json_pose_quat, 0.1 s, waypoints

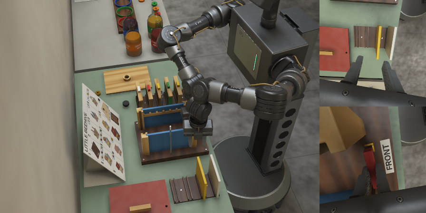R 401 33 844, 0 0 -100, -98 18 0, 14. L 509 311 1086, 0 0 -100, -94 35 0, 40. Base. Camera 958 1213 2382, -21 -65 -73, -94 35 -3
{"right": {"position": [0.401, 0.033, 0.844], "rotation": [0.001, -0.642, 0.767, 0.000], "gripper": 0.014}, "left": {"position": [0.509, 0.311, 1.086], "rotation": [0.001, 0.572, -0.820, -0.002], "gripper": 0.040}, "base": [0.000, 0.000, 0.000]}

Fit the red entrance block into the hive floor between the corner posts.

{"right": {"position": [0.401, 0.033, 0.839], "rotation": [-0.001, -0.638, 0.770, -0.004], "gripper": 0.000}, "left": {"position": [0.509, 0.311, 1.085]}, "base": [-0.001, 0.000, 0.000]}
